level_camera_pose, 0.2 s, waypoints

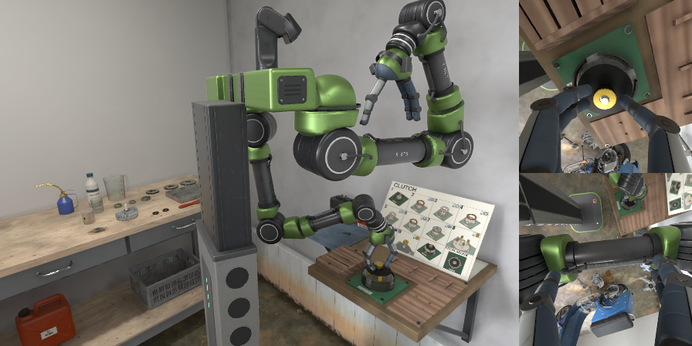R 312 89 783, 0 100 0, 93 0 36, 126, tips 0 -75 146, 12 74 147, -12 74 147. L 414 647 1033, 0 100 0, 99 0 12, 38, tips 0 28 146, 12 -27 147, -12 -28 147. Base. Camera 1576, -1 27 96, 100 4 0
R578522446500600500593500536126t500500500i500500500m500500500 L603662508500600500599500512038t500500500i500500500m500500500 B500500500

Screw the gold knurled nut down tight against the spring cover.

L603662509500600500599500516032t500498499i500503500m500503500
